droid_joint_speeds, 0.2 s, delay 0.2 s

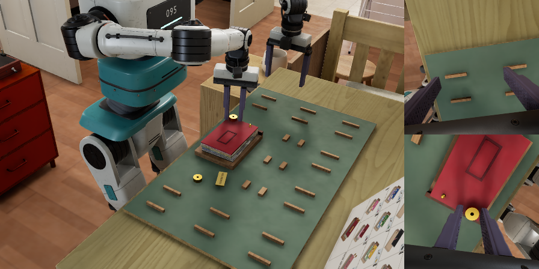R joints 100 -2 -107 101 -83 71 -11, 325 75 76, 0 0 -100, -93 -36 0, 32. L joints 92 76 -96 120 -91 87 -46, 374 343 106, 0 0 -100, 100 -1 0, 117. Torso joints 377. Base. Camera 863 -970 844, -43 69 -58, 84 54 1

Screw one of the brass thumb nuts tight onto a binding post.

[-0.07, 0.02, 0.05, 0.00, -0.06, 0.06, -2.21, 0.75, 0.00, 0.00, 0.00, 0.00, 0.00, 0.00, 0.00, 0.09, 0.002, 0.000, 0.000, 0.00]
